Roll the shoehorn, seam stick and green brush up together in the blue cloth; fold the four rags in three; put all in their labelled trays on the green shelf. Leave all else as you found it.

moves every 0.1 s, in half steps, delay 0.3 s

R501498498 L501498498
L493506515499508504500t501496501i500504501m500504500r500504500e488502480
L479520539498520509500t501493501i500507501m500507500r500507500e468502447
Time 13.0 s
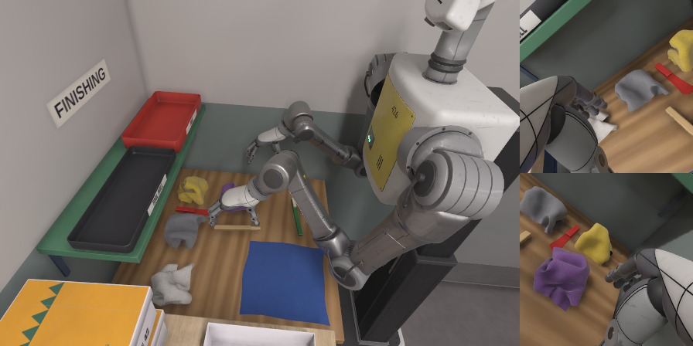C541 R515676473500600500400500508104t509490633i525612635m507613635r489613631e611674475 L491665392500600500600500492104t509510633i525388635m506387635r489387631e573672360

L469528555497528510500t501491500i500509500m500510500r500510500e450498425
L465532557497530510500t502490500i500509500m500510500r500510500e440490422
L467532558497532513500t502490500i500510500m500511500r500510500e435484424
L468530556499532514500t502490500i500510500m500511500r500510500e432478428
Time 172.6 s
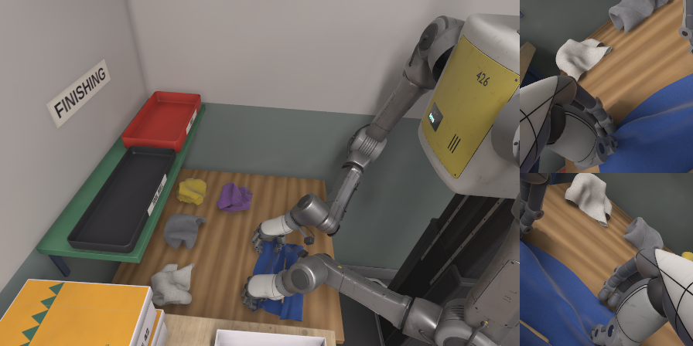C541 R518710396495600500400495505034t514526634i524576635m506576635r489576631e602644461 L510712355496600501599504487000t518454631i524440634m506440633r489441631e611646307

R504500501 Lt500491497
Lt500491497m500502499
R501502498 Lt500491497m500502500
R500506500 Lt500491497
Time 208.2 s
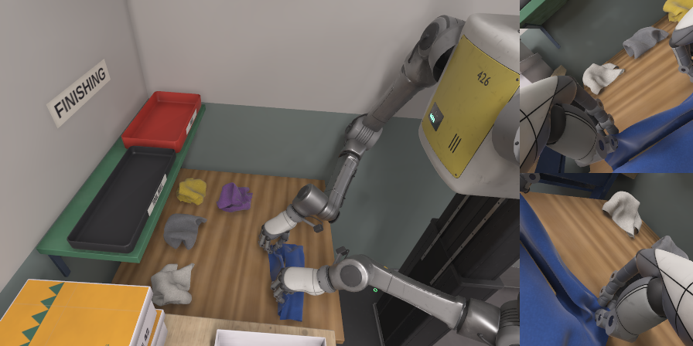C541 R522712399496600498405495470000t518545632i524560634m506561633r489560631e601641474 L527697353476597503596525487000t518454633i525440635m507443635r489447631e639643305

Rt500509497m500498500 Lt501488495
Rt500509497 Lt501488495
Rt500510497r500499500 Lt501488495
Rt500510497i499492498 Lt501488495
Rt500510496r500499500 Lt501488495
Rt500510496m500498499r500498500 Lt501488495
Rt501511496i499491497 Lt501488495
R504508501t501511496 Lt501488495
R504506501501502498500t501511496 Lt501488495
R506498499502506501500t501511496m500498500 Lt501488495
R506490499500508503500t501511496 Lt501488495
R507484498499510504500t501511496 Lt501488495
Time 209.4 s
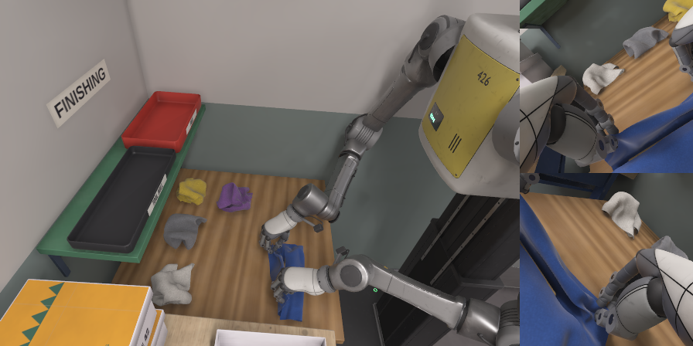C541 R522712399496600498405495470000t518545633i524560635m507559634r489556631e601641474 L527697353476597503596525487000t518454633i525440635m507443635r489447631e639643305

R507480498498510506500t501512496m500498499r500499500 Lt501488495
R510480497498512509500t501512496i499491497 Lt501488495
R510480497500516510500t501512496m500497499 Lt501488495
R514482498500518513500t501512495i498490496e532510482 Lt501488495
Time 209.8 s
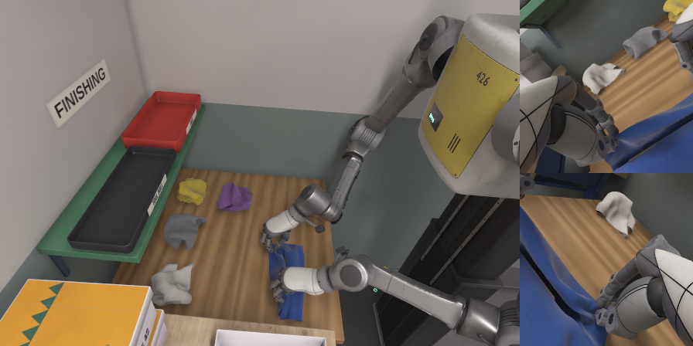C541 R523710399494600498403493476000t518545633i525560635m507559634r489556631e604642473 L527697353476597503596525487000t518454633i525440635m507443635r489447631e639643305

R515480497500516513500t501512495r500499500e534510483 Lt501488495
R518482496500516513500t501513495e536510480 Lt501488495
R518482496499516512500t501513495 Lt501488495
R519482495497518513500t501513495 Lt501488495
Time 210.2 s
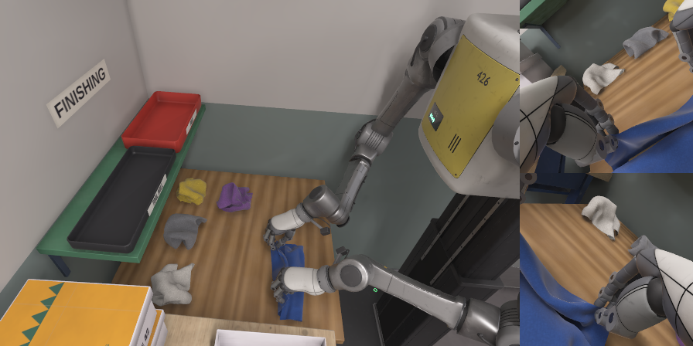C541 R525706398486599499402486487000t518546633i525560635m507559634r489555631e610644470 L527697353476597503596525487000t518454633i525440635m507443635r489447631e639643305

R519484495499516512500t501512495 Lt501488495
Rt501512495 Lt501488495
R506496499t501513495 Lt501488495
R502500501t501513495 Lt501488495
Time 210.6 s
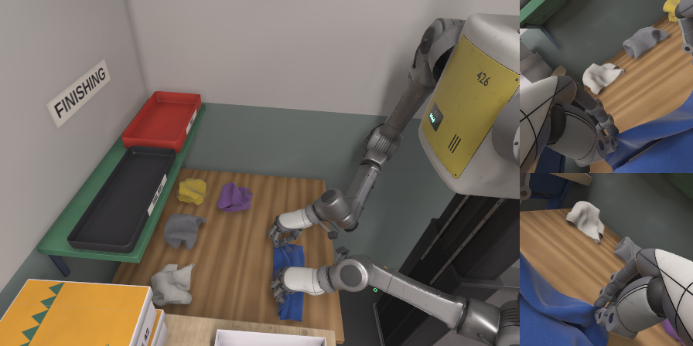C541 R528702397477597499403477499000t518546633i525560635m507559634r489554631e618646466 L527697353476597503596525487000t518454633i525440635m507443635r489447631e639643305

Rt501513495 Lt501488495
Rt501512495 Lt501488495
Rt501512495 L503498500t501488495
Rt501513495 Lt501488495
